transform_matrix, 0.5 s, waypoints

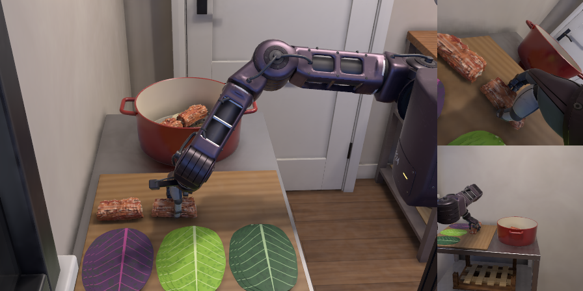R 577 -62 32, 8 2 -100, 29 -96 0, 42, tips 13 11 105, 20 66 105, 5 64 105, -8 33 52, -17 33 47. Base. Camera 449 800 763, 3 -84 -55, -100 -5 2
matrix: 0.954 0.288 0.083 0.577 0.287 -0.958 0.024 -0.062 0.086 0.001 -0.996 0.032; gripper: 0.042; thumb: 0.013 0.011 0.105; index: 0.020 0.066 0.105; middle: 0.005 0.064 0.105; ring: -0.008 0.033 0.052; little: -0.017 0.033 0.047
base: 0.000 0.000 0.000

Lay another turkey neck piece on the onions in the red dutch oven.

matrix: 0.946 0.313 0.080 0.577 0.312 -0.950 0.026 -0.064 0.085 0.000 -0.996 0.075; gripper: 0.027; thumb: 0.013 0.020 0.104; index: 0.020 0.061 0.105; middle: 0.005 0.058 0.104; ring: -0.008 0.033 0.049; little: -0.017 0.033 0.044
